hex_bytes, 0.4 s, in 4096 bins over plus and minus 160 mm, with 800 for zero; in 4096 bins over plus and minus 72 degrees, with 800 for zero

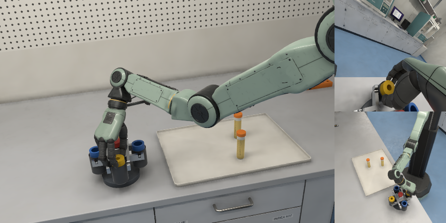R -214 653 940, 0 100 0, -44 0 -90, 41, tips 19 25 149, 31 84 150, 8 85 150, -13 52 68. Base. Camera 1686, -3 46 89, 100 7 0

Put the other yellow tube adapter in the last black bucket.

8D169469F8027FE8B59D67FF7F480280382F80180182F8028007F2819800800800
